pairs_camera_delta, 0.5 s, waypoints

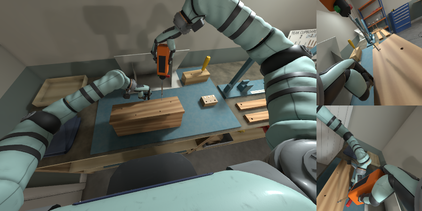R 15 -173 408, -6 73 68, -97 -20 13, 35, tips 11 12 104, 16 59 105, 3 59 106. L -57 -34 593, 22 69 69, -84 50 -23, 0, tips 18 -37 68, 14 -40 105, 5 -36 63. Base. Head -10 52. Camera 595, 1 -56 -83

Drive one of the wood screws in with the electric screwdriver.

R: position x=-1 y=+0 z=-1 grip=-15 thumb thumb_x=+4 thumb_y=+48 thumb_z=-21 index index_x=+1 index_y=-29 index_z=-13 middle middle_x=+2 middle_y=-28 middle_z=-17 | L: position x=+0 y=+2 z=-2 thumb thumb_x=+0 thumb_y=+0 thumb_z=+0 index index_x=+0 index_y=+0 index_z=+0 middle middle_x=+0 middle_y=+0 middle_z=+0 | base forward=+0 left=+0 turn_left=+0.0 | head pan=+0.2 tilt=-0.1
